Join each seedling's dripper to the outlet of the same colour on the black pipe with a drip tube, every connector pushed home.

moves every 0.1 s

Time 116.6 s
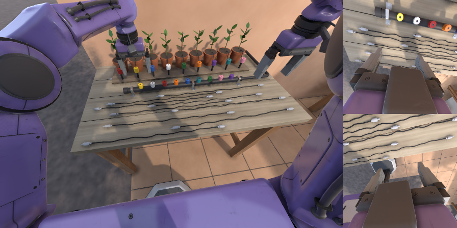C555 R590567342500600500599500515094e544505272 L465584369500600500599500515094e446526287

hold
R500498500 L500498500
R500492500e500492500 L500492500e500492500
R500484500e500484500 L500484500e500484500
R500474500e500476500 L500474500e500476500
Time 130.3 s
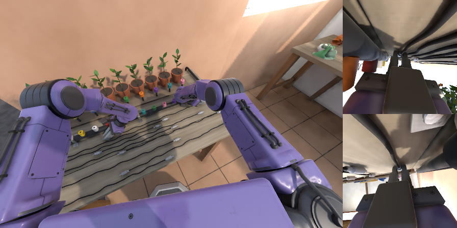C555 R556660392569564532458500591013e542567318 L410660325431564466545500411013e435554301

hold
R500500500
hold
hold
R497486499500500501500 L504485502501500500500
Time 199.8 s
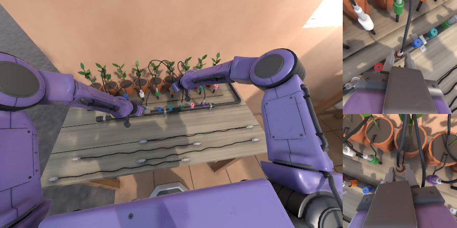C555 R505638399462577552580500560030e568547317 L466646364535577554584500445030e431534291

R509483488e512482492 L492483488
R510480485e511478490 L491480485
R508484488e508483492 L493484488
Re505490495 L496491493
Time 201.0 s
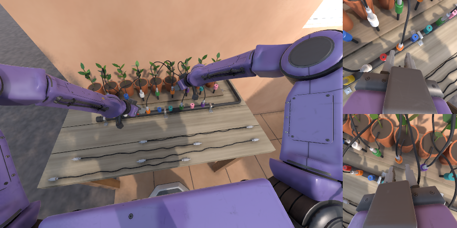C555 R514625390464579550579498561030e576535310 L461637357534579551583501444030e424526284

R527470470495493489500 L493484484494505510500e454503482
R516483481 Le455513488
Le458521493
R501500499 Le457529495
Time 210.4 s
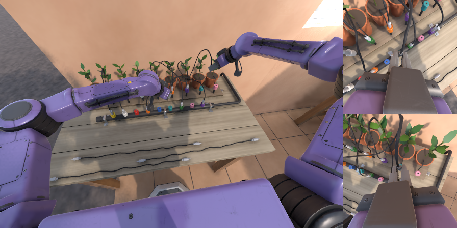C555 R558605405464580549579498562012e602538301 L499621368533579551583502444012e411568296

R486563512504504508500 L508544509
R490563507 L506544506
R494559504 L504541503e506523501
R497548501 L502533501
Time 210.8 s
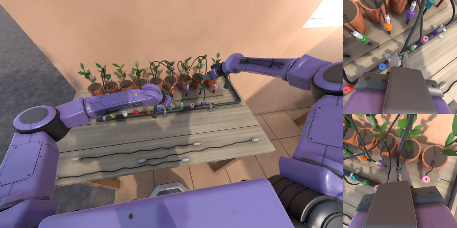C555 R554624408461577551580500560012e601547306 L501635370535577554584500445012e412576296

R499537499 L501526499
R499523499 L500515500
L500508499
hold
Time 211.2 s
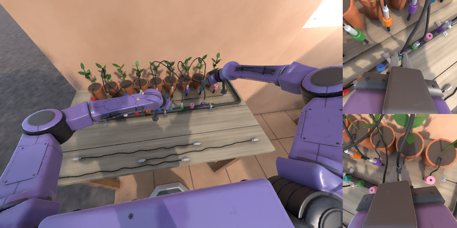C555 R554632408461576552580500560012e600552308 L501640370535577554584500446012e413580296

R500501499
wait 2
R501504499 L500504500
R501507499 L500507500500501499500
R501509499 L500509500
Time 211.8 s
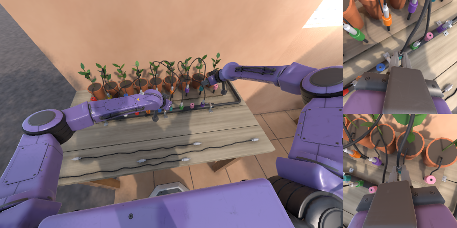C555 R554633407461577552580500560012e600553309 L501641370535577554584500445012e413580296

R500508500 L499507500
R500506500 L499506500500500500500
R500505500 L499506500
R500506500 L500507500
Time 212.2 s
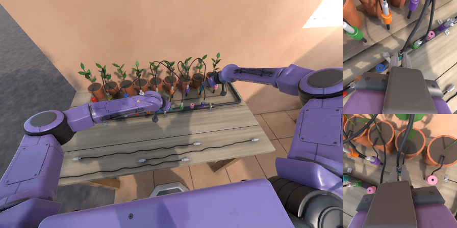C555 R554635407461576552580500560012e600554309 L501643370536576554583500445012e413581296

R500507500 L500508499
R500510500499500499500 L500509500
R500513499 L500512500499500501500
R500516499497500498500 L500514500498500501500
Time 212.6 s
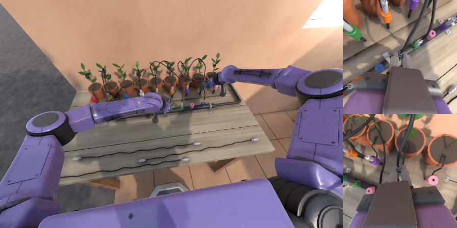C555 R554637408461576552580500560012e600555310 L501645371536576554584500445012e414582297

R500519500 L501516500497500502500
R500520499496500498500 L501518501496500502500
R500522499 L501519501
R500523500495499498500 L501520501
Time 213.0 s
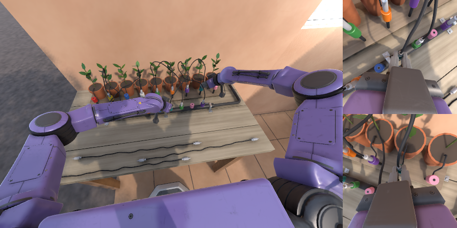C554 R555638409462576553581499559012e599556312 L501646372535576555584501445012e415583299

R500523500
L501516501
R500521500495499498500
L501516501496500502500
hold
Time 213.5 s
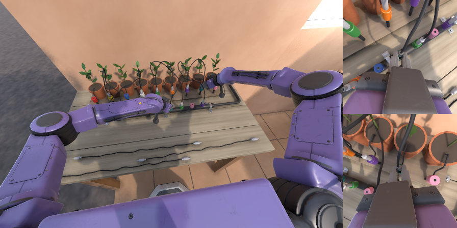C554 R555639410462577552581499559012e599557313 L501647373535576554584500446012e415583299

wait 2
R500510499497499499500 L500508500498501501500e499504499
R500503499499499500500 L500502500499501500500e496503498
R500500499499499501500 L500500500
R500498499499500501518 L500498500499500500518
